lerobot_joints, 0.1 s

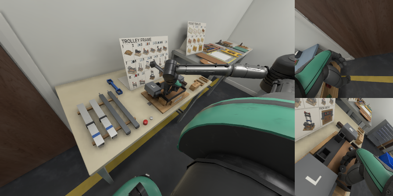R joints 40 104 -41 126 58 -87 118, 392 -494 825, 1 -1 -100, 11 -99 1, 25, tips 15 28 124, 24 68 125, 7 69 125, -10 42 57, -22 41 52. L joints -34 61 71 127 65 -86 33, 392 497 929, 0 0 -100, -90 -44 0, 31, tips 15 -24 125, 24 -70 125, 6 -70 125, -10 -40 66, -21 -39 60. Torso joints 157. Base. Head -42 34. Camera 170 -59 1200, 46 -55 -69, -65 -74 16
{"right_j1.pos": 40.5, "right_j2.pos": 104.3, "right_j3.pos": -41.2, "right_j4.pos": 126.2, "right_j5.pos": 57.6, "right_j6.pos": -87.4, "right_j7.pos": 118.4, "right_grip.pos": 26, "right_thumb_x.pos": 15.1, "right_thumb_y.pos": 28.3, "right_thumb_z.pos": 123.6, "right_index_x.pos": 23.9, "right_index_y.pos": 68.1, "right_index_z.pos": 124.9, "right_middle_x.pos": 6.9, "right_middle_y.pos": 69.1, "right_middle_z.pos": 124.6, "right_ring_x.pos": -9.7, "right_ring_y.pos": 41.5, "right_ring_z.pos": 57.0, "right_little_x.pos": -22.2, "right_little_y.pos": 40.8, "right_little_z.pos": 51.7, "left_j1.pos": -34.4, "left_j2.pos": 60.8, "left_j3.pos": 71.4, "left_j4.pos": 127.4, "left_j5.pos": 64.7, "left_j6.pos": -86.0, "left_j7.pos": 32.7, "left_grip.pos": 32, "left_thumb_x.pos": 15.3, "left_thumb_y.pos": -23.8, "left_thumb_z.pos": 124.5, "left_index_x.pos": 23.7, "left_index_y.pos": -69.8, "left_index_z.pos": 125.1, "left_middle_x.pos": 6.0, "left_middle_y.pos": -69.8, "left_middle_z.pos": 124.9, "left_ring_x.pos": -9.5, "left_ring_y.pos": -40.3, "left_ring_z.pos": 66.3, "left_little_x.pos": -21.4, "left_little_y.pos": -38.6, "left_little_z.pos": 60.1, "t1.pos": 157.4, "forward.pos": 0.0, "left.pos": 0.0, "turn_left.pos": 0.0, "pan.pos": -42.0, "tilt.pos": 34.2}

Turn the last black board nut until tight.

{"right_j1.pos": 42.6, "right_j2.pos": 118.8, "right_j3.pos": -51.0, "right_j4.pos": 131.1, "right_j5.pos": 54.5, "right_j6.pos": -56.7, "right_j7.pos": 97.5, "right_grip.pos": 26, "right_thumb_x.pos": 15.2, "right_thumb_y.pos": 28.3, "right_thumb_z.pos": 123.8, "right_index_x.pos": 23.9, "right_index_y.pos": 68.0, "right_index_z.pos": 124.9, "right_middle_x.pos": 6.9, "right_middle_y.pos": 69.0, "right_middle_z.pos": 124.7, "right_ring_x.pos": -9.8, "right_ring_y.pos": 41.6, "right_ring_z.pos": 57.0, "right_little_x.pos": -21.3, "right_little_y.pos": 41.0, "right_little_z.pos": 51.4, "left_j1.pos": -34.4, "left_j2.pos": 61.0, "left_j3.pos": 71.4, "left_j4.pos": 127.4, "left_j5.pos": 64.7, "left_j6.pos": -86.0, "left_j7.pos": 32.8, "left_grip.pos": 32, "left_thumb_x.pos": 15.4, "left_thumb_y.pos": -23.5, "left_thumb_z.pos": 124.6, "left_index_x.pos": 23.7, "left_index_y.pos": -70.5, "left_index_z.pos": 124.8, "left_middle_x.pos": 6.4, "left_middle_y.pos": -69.9, "left_middle_z.pos": 124.9, "left_ring_x.pos": -9.5, "left_ring_y.pos": -40.3, "left_ring_z.pos": 66.5, "left_little_x.pos": -21.1, "left_little_y.pos": -38.6, "left_little_z.pos": 59.8, "t1.pos": 157.4, "forward.pos": 0.0, "left.pos": 0.1, "turn_left.pos": 0.0, "pan.pos": -41.9, "tilt.pos": 34.2}
